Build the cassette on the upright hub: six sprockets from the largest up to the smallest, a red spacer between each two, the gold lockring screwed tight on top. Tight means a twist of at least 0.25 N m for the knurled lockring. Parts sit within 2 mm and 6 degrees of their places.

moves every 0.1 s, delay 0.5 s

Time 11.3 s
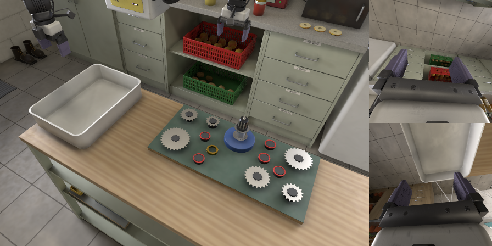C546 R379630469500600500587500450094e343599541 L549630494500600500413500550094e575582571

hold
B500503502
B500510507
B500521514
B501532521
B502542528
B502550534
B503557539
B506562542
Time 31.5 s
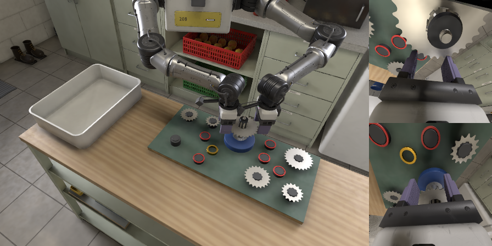C546 R538679416499600500503500600055e470627462 L572679415500600500503500600053e633621469

R458472497 L515531490500504500500
R454476497 L509522494500503500500
R452480497e455488505 L505511497
R451485497e456489507
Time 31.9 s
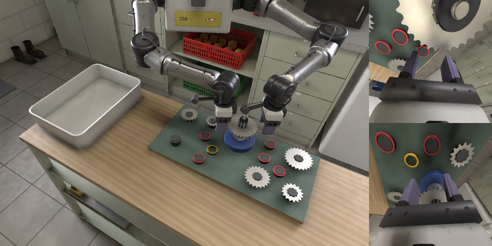C546 R531674415500600500503500600055e461623460 L578680412500600500506500600053e634622471

R450491496
R449495496
R448498497500500500500
R448499497
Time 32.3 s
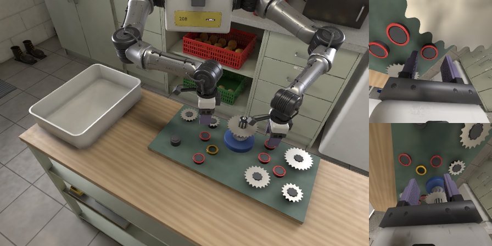C546 R513663414500600500503500600055e444618461 L584691409500600500512500599053e633626471

R449500496
R453500496e470497514
R464500497e478497511
R476500498e485496508
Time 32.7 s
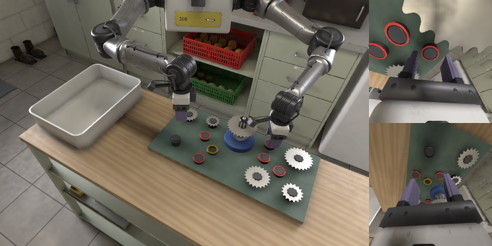C546 R492660413500600500503500600055e427617465 L584692408500600500512500599053e634626471

R488500499e493499504 Le500497499
R496500500
hold
hold
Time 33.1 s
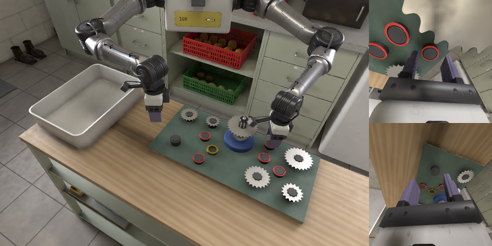C546 R470659411500600500503500600055e414616471 L584691408500600500512500599053e634626471

hold
hold
L499506500
L499513499
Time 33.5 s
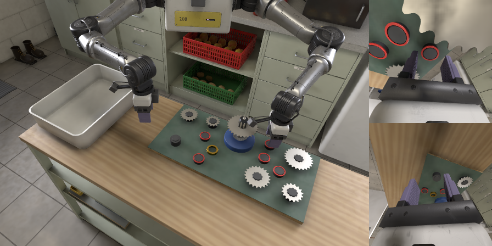C546 R467660411500600500503500600055e412616472 L584691408500600500512500599053e634625471

L499515499
L500511500
L500506500
hold
hold
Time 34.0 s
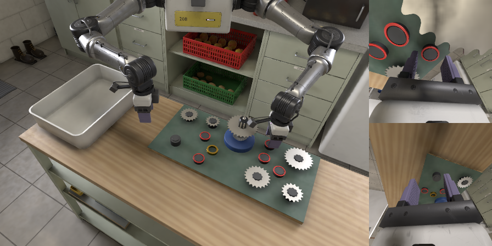C546 R467660411500600500503500600055e412616472 L584694408500600500512500599053e633626471

L500500500
L500500500500500500476
hold
hold
